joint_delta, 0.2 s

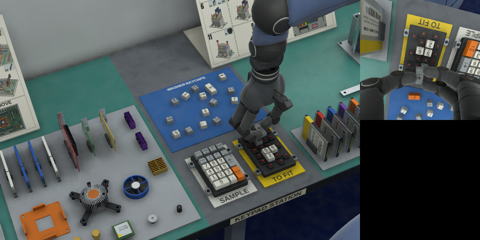R joints 108 22 -113 114 -69 8 75, 662 -13 904, 1 0 -100, -27 96 0, 10, tips 0 -18 158, 15 15 160, -15 15 160. Torso joints 655. Camera -237 438 1964, 67 -19 -72, -31 -95 -3

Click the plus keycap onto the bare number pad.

R496527504541489491579490t500504498i500497498m500498499
